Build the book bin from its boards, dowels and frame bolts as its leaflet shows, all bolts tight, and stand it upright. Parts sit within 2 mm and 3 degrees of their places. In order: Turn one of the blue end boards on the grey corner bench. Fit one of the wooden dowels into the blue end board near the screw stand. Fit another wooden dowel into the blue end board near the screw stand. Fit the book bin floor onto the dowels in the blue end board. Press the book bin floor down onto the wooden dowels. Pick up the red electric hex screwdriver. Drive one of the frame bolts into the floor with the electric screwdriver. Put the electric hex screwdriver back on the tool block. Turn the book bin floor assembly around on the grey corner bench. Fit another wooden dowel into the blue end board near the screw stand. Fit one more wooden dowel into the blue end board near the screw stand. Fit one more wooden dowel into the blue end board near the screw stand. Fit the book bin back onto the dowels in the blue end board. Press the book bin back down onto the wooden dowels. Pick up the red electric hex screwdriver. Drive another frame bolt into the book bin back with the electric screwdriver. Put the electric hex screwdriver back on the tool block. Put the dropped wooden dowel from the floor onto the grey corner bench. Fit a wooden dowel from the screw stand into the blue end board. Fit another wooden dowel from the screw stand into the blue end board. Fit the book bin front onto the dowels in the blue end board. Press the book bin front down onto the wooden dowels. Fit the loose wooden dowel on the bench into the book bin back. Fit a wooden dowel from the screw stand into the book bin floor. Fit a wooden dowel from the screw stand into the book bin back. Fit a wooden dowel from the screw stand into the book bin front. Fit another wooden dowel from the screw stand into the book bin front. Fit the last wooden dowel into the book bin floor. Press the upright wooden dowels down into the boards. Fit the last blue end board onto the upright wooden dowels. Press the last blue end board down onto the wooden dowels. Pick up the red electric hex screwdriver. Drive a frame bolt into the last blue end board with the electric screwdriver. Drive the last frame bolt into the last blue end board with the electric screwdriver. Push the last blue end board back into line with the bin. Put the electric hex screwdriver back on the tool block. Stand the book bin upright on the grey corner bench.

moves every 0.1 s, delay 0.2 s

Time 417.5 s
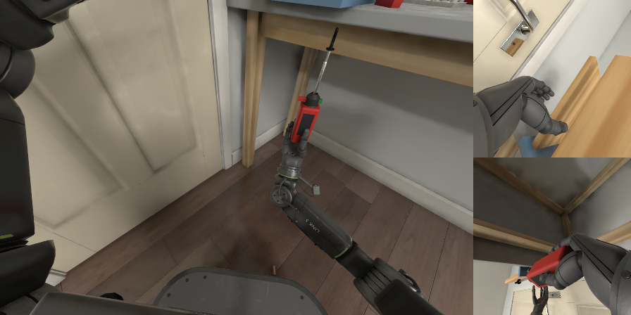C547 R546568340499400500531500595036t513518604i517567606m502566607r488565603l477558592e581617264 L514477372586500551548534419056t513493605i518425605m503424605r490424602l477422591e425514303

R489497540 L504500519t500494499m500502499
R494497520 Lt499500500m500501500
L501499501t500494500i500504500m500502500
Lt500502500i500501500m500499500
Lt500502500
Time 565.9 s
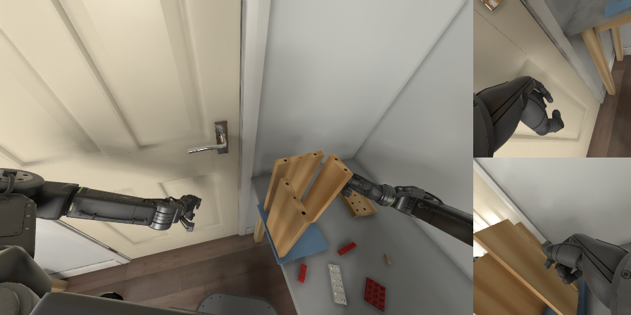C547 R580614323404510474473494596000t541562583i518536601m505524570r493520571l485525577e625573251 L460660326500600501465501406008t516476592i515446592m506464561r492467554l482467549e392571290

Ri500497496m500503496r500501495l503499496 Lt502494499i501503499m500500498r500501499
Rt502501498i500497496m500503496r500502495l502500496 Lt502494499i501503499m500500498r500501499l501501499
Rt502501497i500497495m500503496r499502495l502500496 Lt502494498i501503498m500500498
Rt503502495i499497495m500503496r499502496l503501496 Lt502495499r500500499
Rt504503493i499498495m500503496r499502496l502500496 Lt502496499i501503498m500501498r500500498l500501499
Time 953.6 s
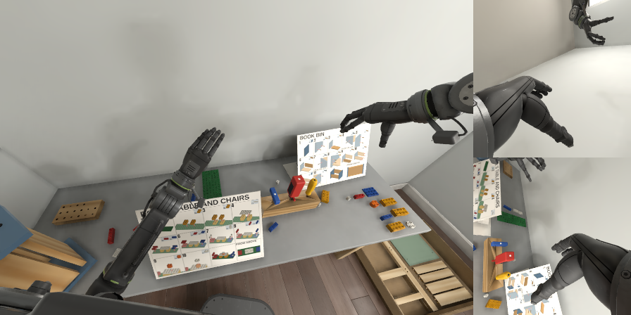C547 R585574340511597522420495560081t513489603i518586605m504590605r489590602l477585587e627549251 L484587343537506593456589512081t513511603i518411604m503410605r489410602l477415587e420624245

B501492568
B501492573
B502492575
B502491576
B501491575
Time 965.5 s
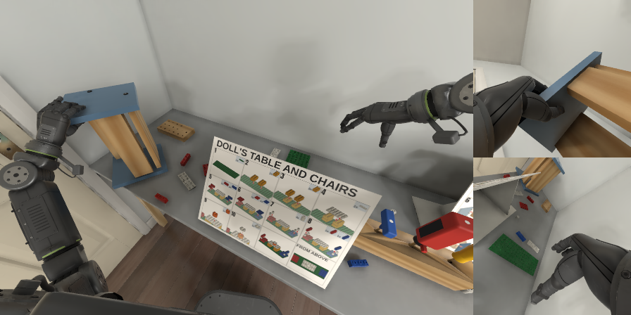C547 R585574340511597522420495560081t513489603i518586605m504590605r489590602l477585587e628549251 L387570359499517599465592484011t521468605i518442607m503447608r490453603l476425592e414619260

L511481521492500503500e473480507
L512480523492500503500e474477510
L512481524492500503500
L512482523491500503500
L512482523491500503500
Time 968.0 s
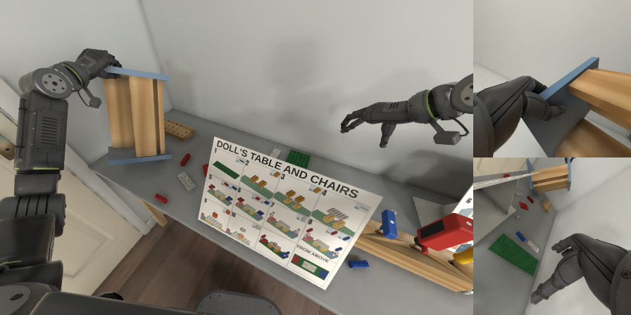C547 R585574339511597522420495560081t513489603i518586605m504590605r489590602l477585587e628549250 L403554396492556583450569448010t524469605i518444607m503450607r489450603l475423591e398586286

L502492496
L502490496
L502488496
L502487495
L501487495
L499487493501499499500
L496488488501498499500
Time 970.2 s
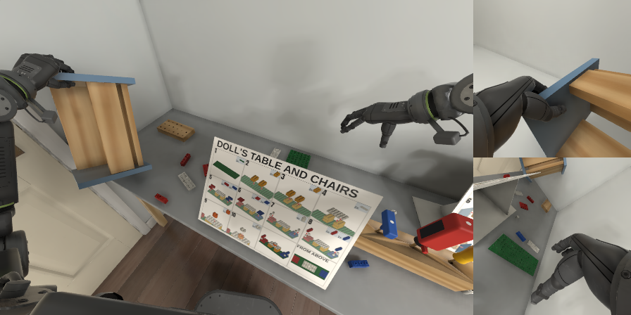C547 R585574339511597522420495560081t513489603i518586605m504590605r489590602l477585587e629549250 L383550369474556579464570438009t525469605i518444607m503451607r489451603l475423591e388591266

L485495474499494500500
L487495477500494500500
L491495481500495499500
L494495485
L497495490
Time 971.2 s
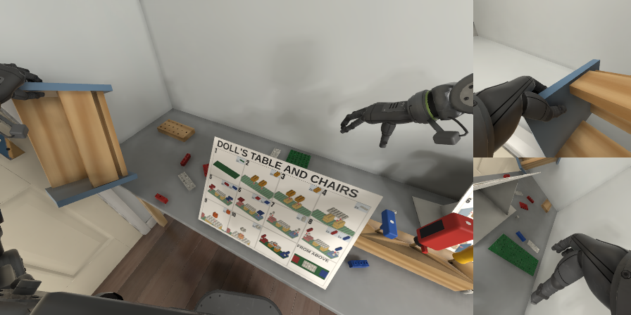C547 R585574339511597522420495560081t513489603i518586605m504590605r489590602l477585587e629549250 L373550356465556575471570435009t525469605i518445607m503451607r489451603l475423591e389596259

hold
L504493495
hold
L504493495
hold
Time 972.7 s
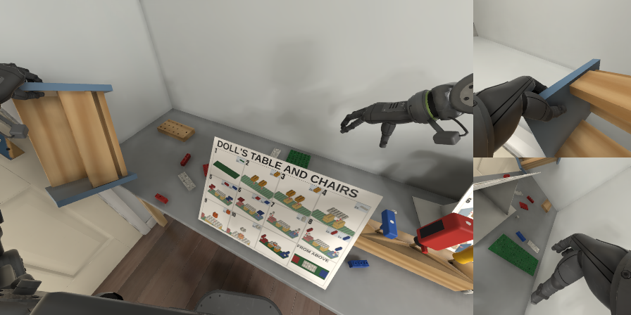C547 R585574339511597522420495560081t513489603i518586605m504590605r489590602l477585587e629549250 L373550356464556575471570434009t525469605i518445607m503451607r489451603l475423591e389596259

hold
hold
hold
hold
hold
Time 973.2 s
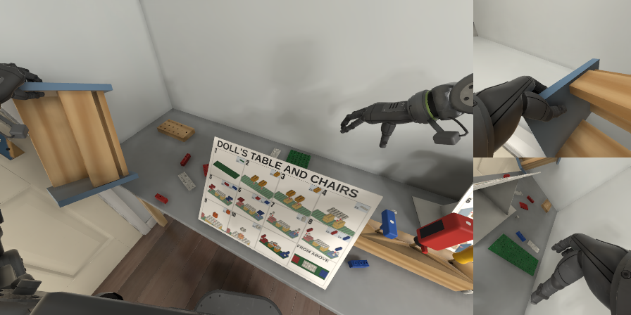C547 R585574339511597522420495560081t513489603i518586605m504590605r489590602l477585587e629549250 L373550356464556575471570435009t525469605i518445607m503451607r489451603l475423591e389596259

hold
hold
hold
hold
hold
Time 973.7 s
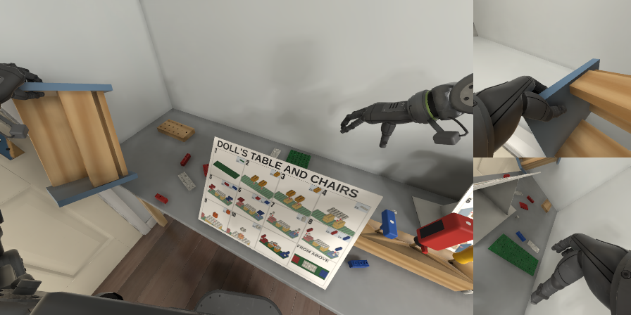C547 R585574339511597522420495560081t513489603i518586605m504590605r489590602l477585587e629549250 L373550356464556575471570435009t525469605i518445607m503451607r489451603l475423591e389596259

hold
hold
hold
hold
hold
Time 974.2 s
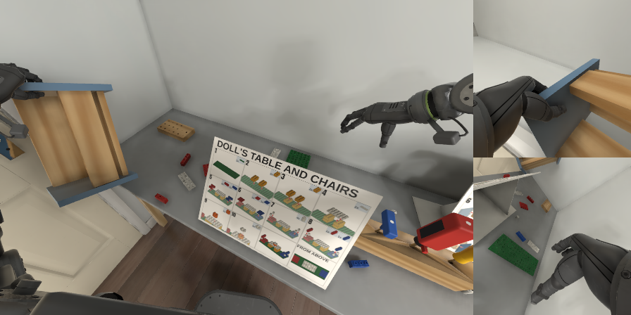C547 R585574339511597522420495560081t513489603i518586605m504590605r489590602l477585587e629549250 L373550356464556575471570435009t525469605i518445607m503451607r489451603l475423591e389596259

hold
hold
hold
hold
hold
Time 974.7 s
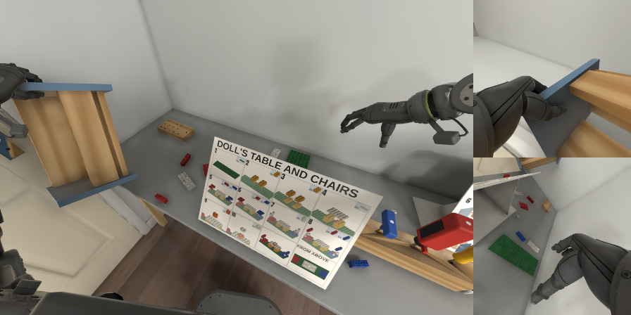C547 R585574339511597522420495560081t513489603i518586605m504590605r489590602l477585587e629549250 L373550356464556575471570435009t525469605i518445607m503451607r489451603l475423591e389596259

hold
hold
hold
hold
L501495495
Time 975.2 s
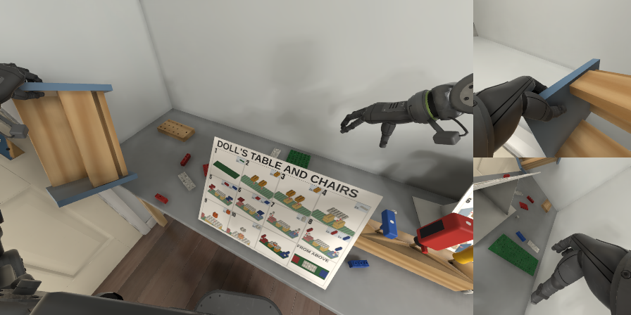C547 R585574339511597522420495560081t513489603i518586605m504590605r489590602l477585587e629549250 L373550356464556575471570435009t525469605i518445607m503451607r489451603l475423591e389596259

L499496493
L497498490
L495499488500499499500
L495500488
L496502490
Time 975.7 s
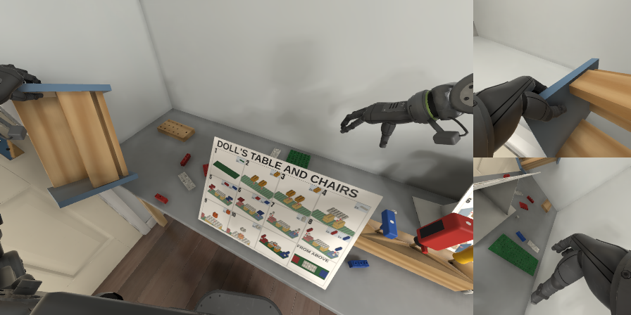C547 R585574339511597522420495560081t513489603i518586605m504590605r489590602l477585587e629549250 L372551355464556575471570435009t525469605i518445607m503451607r489451603l475423591e389597258

L499502493500499500500
L502502495
L506500498500499501500
L511498500499500502500
L518496502498500504500
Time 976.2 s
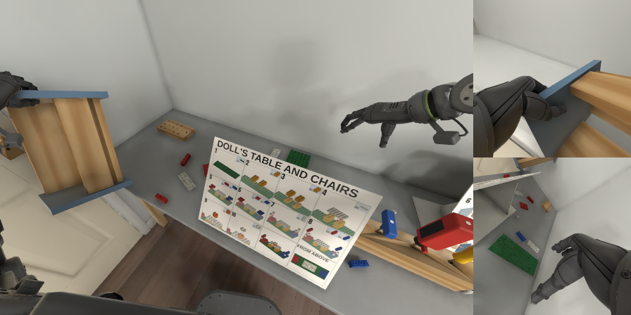C547 R585574339511597522420495560081t513489603i518586605m504590605r489590602l477585587e629549250 L370554352464556574472570434009t525469605i518445607m503451607r489451603l475423591e391599256

L523497505498500506500
L529498508497500508500e501499508
L533498509496501509500
L535499510496501510500
L536500510496501510500
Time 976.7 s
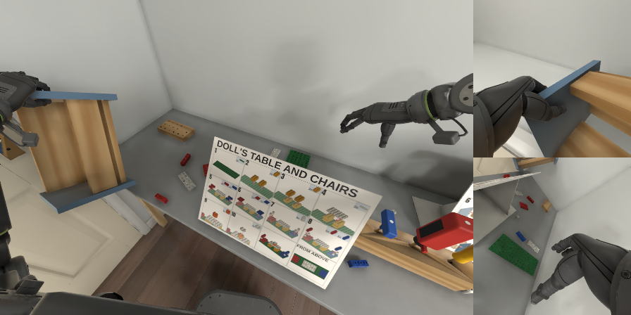C547 R585575339511597522420495560081t513489603i518586605m504590605r489590602l477585587e628549251 L375554354460555573469567432009t525469605i518445607m503451607r489451603l475423591e391599258

L536502508497501510500
L537504506498502510500
L537506504498502510500
L537507503498503510500
L536508502498503511500
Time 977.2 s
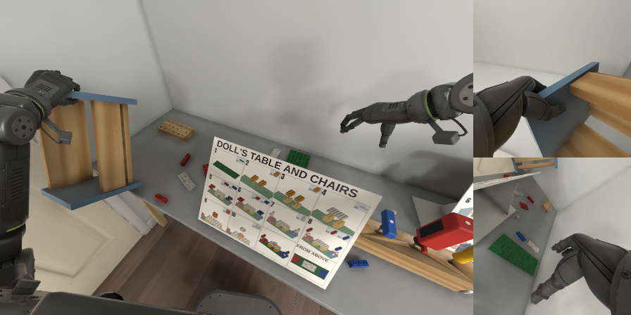C547 R585575339511597522420495560081t513489603i518586605m504590605r489590602l477585587e628549250 L391556360451552570457556429009t525469605i518444607m503451607r489451603l475423591e391598261

L536509502498503511500
L536509503498502511500
L535508504497502510500
L531507511495502509500e507498521
L525508518492501507500e508494527
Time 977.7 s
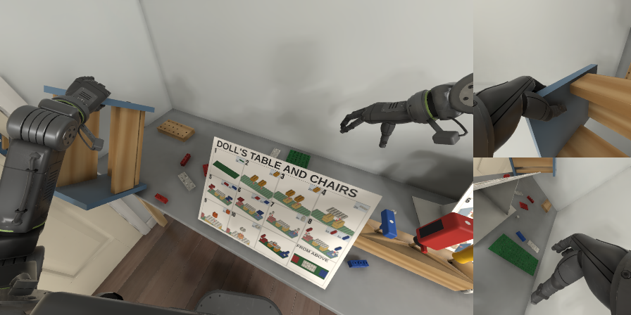C547 R585575339511597522420495560081t513489603i518586605m504590605r489590602l477585587e628549251 L406561362445545570447546429008t526468604i518444607m503451607r489451603l475423591e392598264

L519508522492500505500
L514508521492500504500i500515496m501507497
L511506516493500502500
L508504511495500502500
L505502505t496472485m501509497
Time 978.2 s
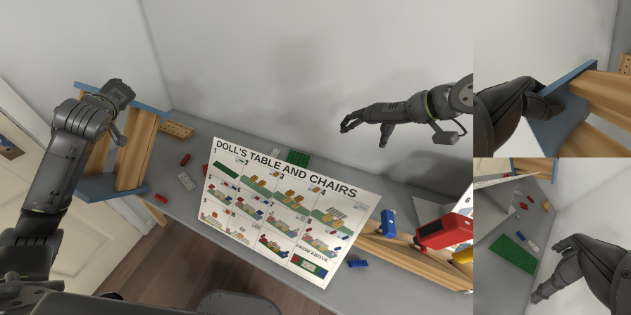C547 R585575339511597522420495560081t513489603i518586605m504590605r489590602l477585587e628549250 L416566370440545566442532426008t525466604i518442607m503449607r489451603l475423591e395596274

hold
hold
L500499498499500499500
hold
hold
L502500501498500500500
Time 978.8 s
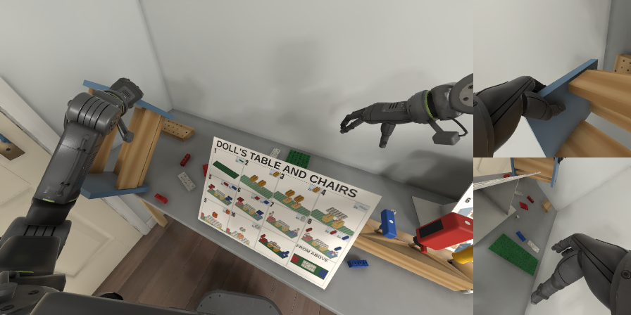C547 R585575339511597522420495560081t513489603i518586605m504590605r489590602l477585587e628549250 L418567374440547565441528424008t525466604i518442607m503448608r489451603l475423591e397595278

L503502504497500501500
L506505509495500501500
L508507513494500502500
L510510518492500503500
L511512521490500504500
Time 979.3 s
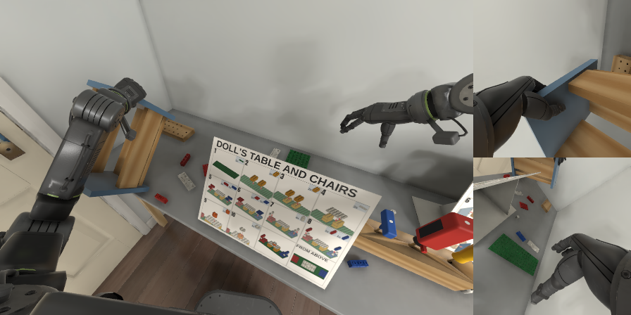C547 R585575339511597522420495560081t513489603i518586605m504590605r489590602l477585587e628549251 L419568376439548563440524424008t525466604i518441607m503448608r489451603l475423591e398595280

L512514522489500504500
L511516521489499505500
L511517520490499505500
L510518520490500505500
L509519519489500504500
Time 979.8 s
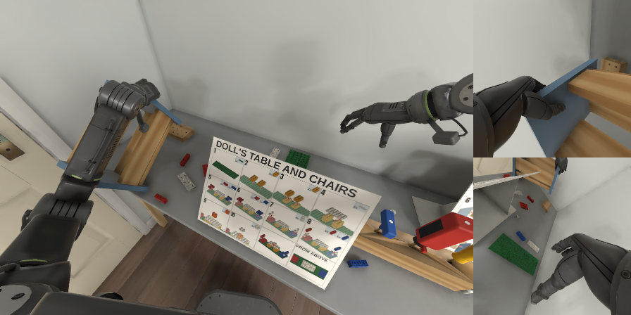C547 R585575339511597522420495560081t513489603i518586605m504590605r489590602l477585587e628549250 L423574385436552557439511421008t525465604i518441607m503448608r489451603l475423591e404592289

L509520519489500504500
L509521518489500504500
L509521517490500504500
L508520515490499504500
L507517512492499503500
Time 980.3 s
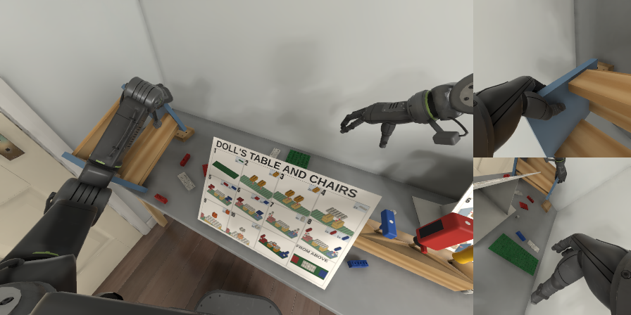C547 R585575339511597522420495560081t513489603i518586605m504590605r489590602l477585587e628549250 L428583395432555548439492421008t525465604i518441607m503448608r489451603l475423591e412590297

L505513509493499503500
L503509505495500502500
L502505502
hold
hold
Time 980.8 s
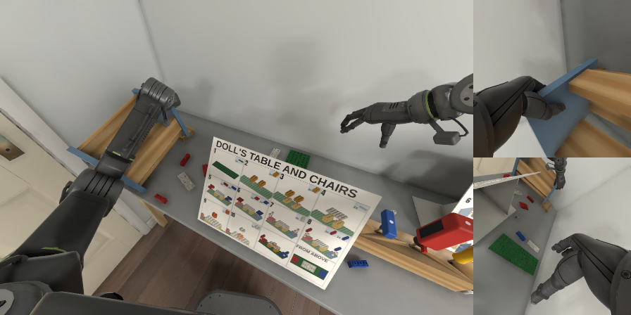C547 R585575339511597522420495560081t513489603i518586605m504590605r489590602l477585587e628549250 L431590400428556542440481423008t525465604i518440607m503447608r489451603l475423591e419588302

hold
L499500497499499499500
L499502498498499500500
L499504498
L500505498497499501500
L500508498496499501500
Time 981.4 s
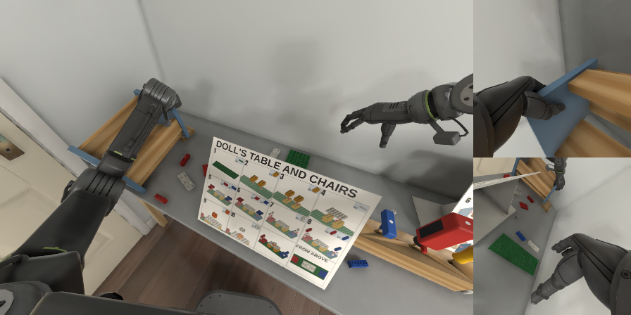C547 R585575339511597522420495560081t513489603i518586605m504590605r489590602l477585587e628549250 L431591400428556542439480423008t525465604i518440607m503447608r489451603l475423591e419588302

L500509498495499502500
L500509499496500502500
L501508499496500501500
L501505499497499501500
L501504499
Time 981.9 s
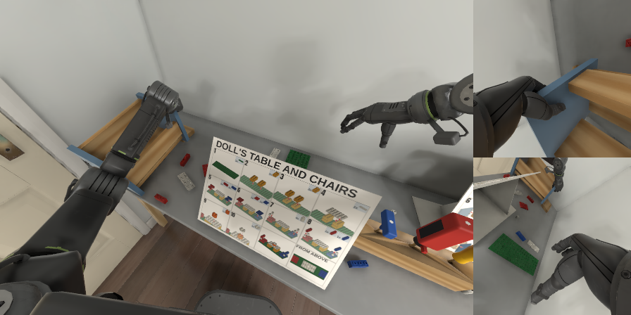C547 R585575339511597522420495560081t513489603i518586605m504590605r489590602l477585587e628549250 L431595401427556539440474424009t525465604i518440607m503447608r489451603l475423591e421588303

L500501499498499500500
hold
hold
L499498497
hold
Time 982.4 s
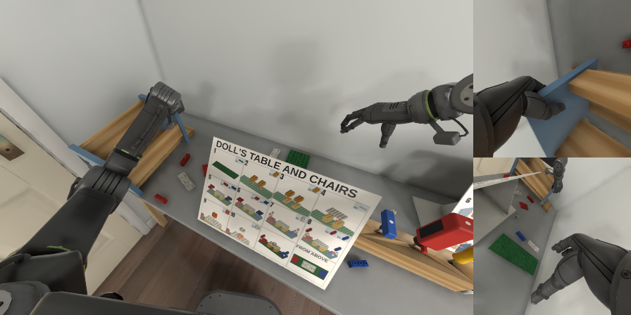C547 R585575339511597522420495560081t513489603i518586605m504590605r489590602l477585587e628549250 L432597401426556537440471425009t525465604i518440607m503447608r489451603l475423591e422587304

hold
L499499498
L500501499499499500500
L501503500498499501500
L501504501497499501500
L502506502497499501500
L503508502496500501500
L503509503496500502500
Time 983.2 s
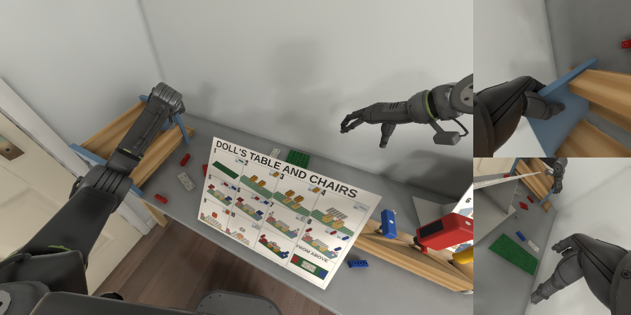C547 R585575339511597522420495560081t513489603i518586605m504590605r489590602l477585587e628549250 L432599402425556536441469425009t525465604i518440607m503447608r489451603l475423591e423587305

L503508503496499502500
L503508503496499502500
L503508503496499501500
L503507502497500501500
L503506502497499501500
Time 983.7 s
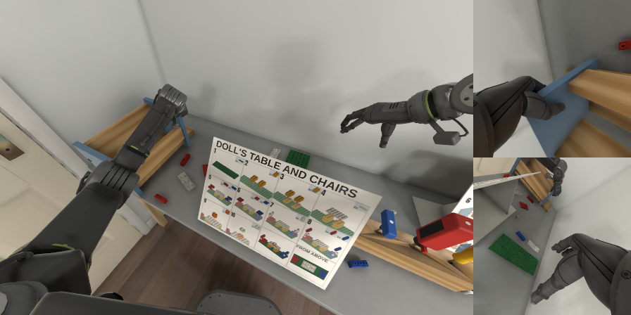C547 R585575339511597522420495560081t513489603i518586605m504590605r489590602l477585587e628549250 L433603404424556533442464427009t525465604i518440607m503447608r489451603l475423591e427586307

L502504501498499501500
L501502500
L501500499499500500500
hold
hold
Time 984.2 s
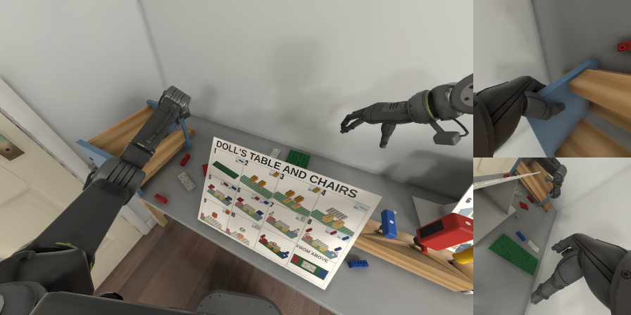C547 R585575339511597522420495560081t513489603i518586605m504590605r489590602l477585587e628549250 L434606406423555531443460429009t525465604i518440607m503447608r489451603l475423591e430584308

hold
L500500498500498501500t497486494i500509498m500505498
Lt500499500i500500501m500500501l500499500
L500500498t500501500i500499500m500499500r500499500
Lt500501500i500498500m500498500r500498500l500498499
Lt500501499i500498499m500498499r500497500l500498499
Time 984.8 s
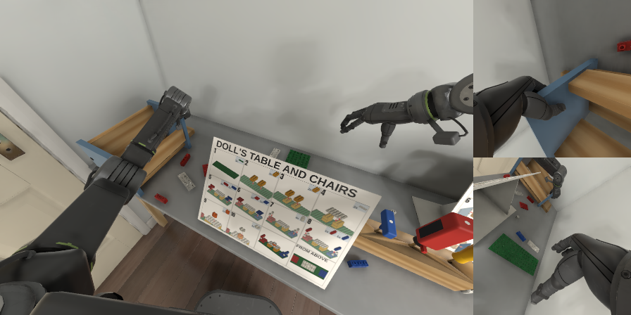C547 R585575339511597522420495560081t513489603i518586605m504590605r489590602l477585587e628549250 L434607407422555531443459429009t525465604i518440607m503447608r489451603l475423591e431584309

Lt500502499i500497499m500497499r500496500l500497499
Lt495511500i500495498m501493498r500492500l501494497
Lt491516501i499494498m501491498r500491500l501491496
Lt490520501i499491499m500488498r500488500
Lt492515500m500490499
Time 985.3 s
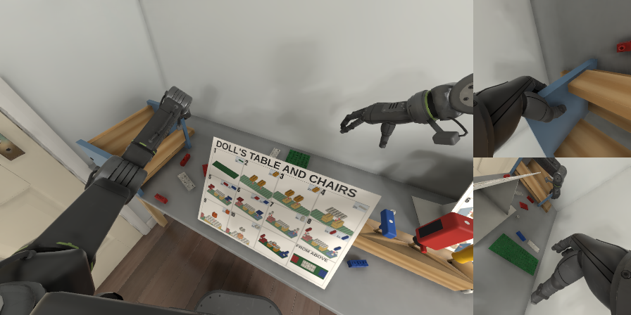C547 R585575339511597522420495560081t513489603i518586605m504590605r489590602l477585587e628549250 L434607407422555530444459428018t525470604i518436607m503443607r489446603l475419589e431584309

Li500498500r500493500
Lt497504500i500502500m500498500r500493499
Lt498502500
hold
Lr500499500
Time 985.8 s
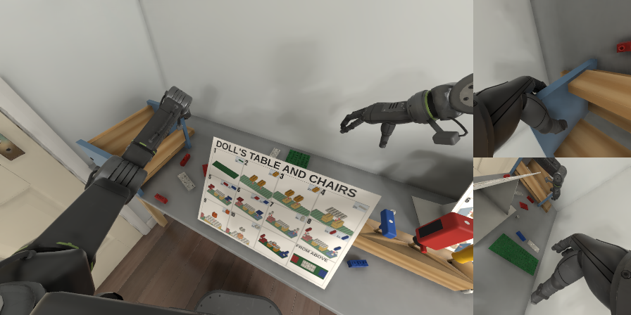C547 R585575339511597522420495560081t513489603i518586605m504590605r489590602l477585587e628549250 L434607407422555530444459428048t514490604i518429605m504430605r489433602l476413587e431584309

Ll501500500
Ll500501501
Ll500502501
Ll500503501
Ll500503501
Ll500503502
Ll500501501
L498500500l500502501
L497501500l500504502
L497501500l500505502
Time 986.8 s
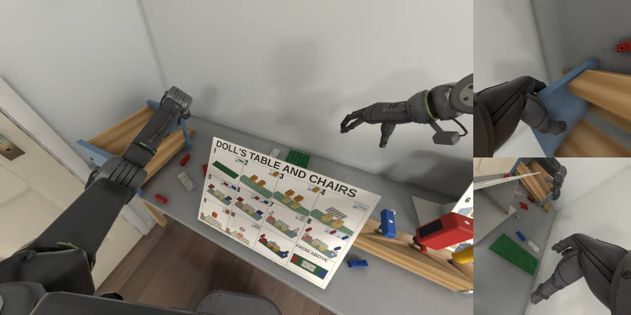C547 R585575339511597522420495560081t513489603i518586605m504590605r489590602l477585587e628549250 L434607407422555530444459428048t513491604i517430606m504430605r489430602l476418589e431584309

Ll500505502
Ll501505501
Ll501504501
Ll500502500
L501499498t500497500i500503500m500503500r500503500l500504500
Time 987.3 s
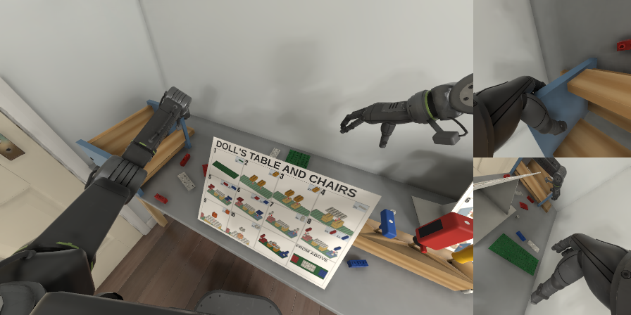C547 R585575339511597522420495560081t513489603i518586605m504590605r489590602l477585587e628549250 L433607407422555530444459428048t513491604i517430606m504430605r489430602l477426592e431584309

L504496497t500494500m500502500l500505500
L509491495t500499500i500500499m500501500r500501500l500502500
L516484491t500496500i500502500m500502500r500501500l500501500
L523478488t500501500i500501500m500501500
L528474487l500501500
L530472486501501499500e490475508
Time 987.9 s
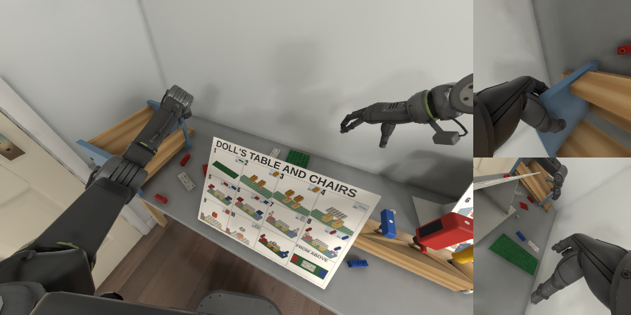C547 R585575339511597522420495560081t513489603i518586605m504590605r489590602l477585587e628549250 L436605406422555530444459428043t513488605i517432605m504432606r489432602l477430592e432584309

L527475483500500498500e473453509
L518484475500498496500e462446505
L506496463499496493500e457454496
L497505453500495489500e453467487
L491512444500494486500e450478479
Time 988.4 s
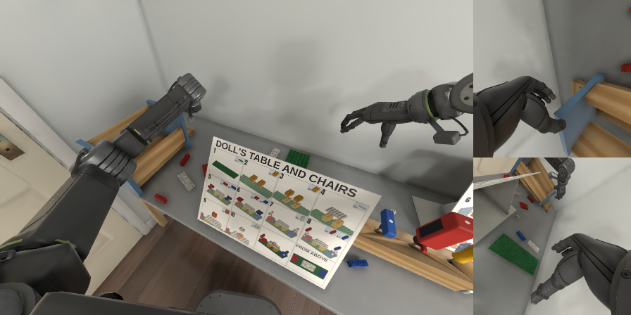C547 R585574339511597522420495560081t513489603i518586605m504590605r489590602l477585587e627549250 L449594399423555531443461428042t513488605i517433605m504433606r489432602l477431592e425572312

L489516440500493484500e451485474
L488517438500492484500e454487471
L488517439500492484500e457485469
L488517440501493484500e460483467
L487520442501493485500e464488466
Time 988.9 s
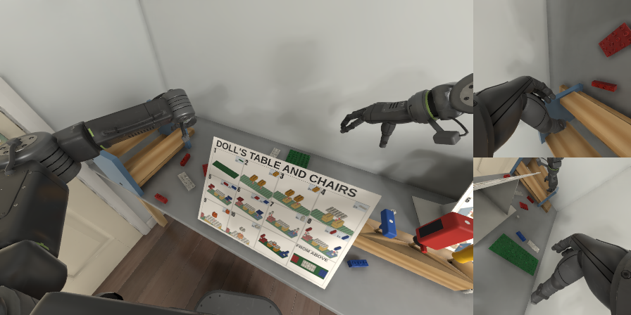C547 R585574339511597522420495560081t513489603i518586605m504590605r489590602l477585587e628549251 L447599377432568527443473422042t513488605i517433605m504433606r489432602l477431592e404562303

L484525447500493485500
L482530453500494487500
L480534459500494488500
L479536462500494488500
L479536463501495489500
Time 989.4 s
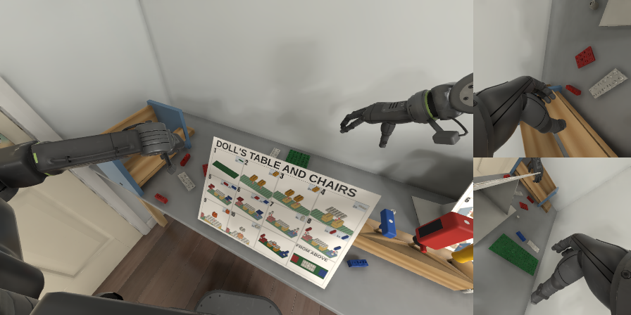C547 R585575339511597522420495560081t513489603i518586605m504590605r489590602l477585587e628549251 L442609353445581523446487417042t513488605i517433605m504433606r489432602l477431592e388559287

L478536463501495489500
L479536463501495489500
L481533467501496490500
L488522478
hold
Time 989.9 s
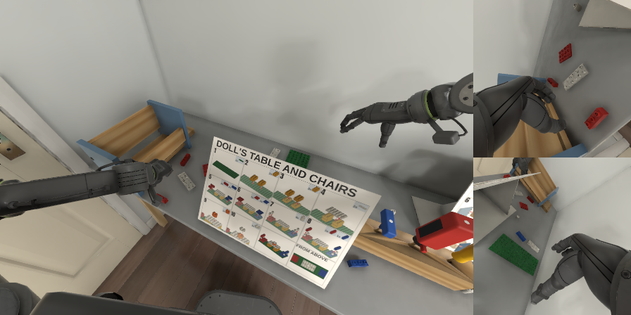C547 R585575340511597522420495560081t513489603i518586605m504590605r489590602l477585587e628549251 L433625337458588520452497412042t513488605i517433605m504433606r489432602l477431592e379561270

L498503496
hold
hold
L500502499
L500505500
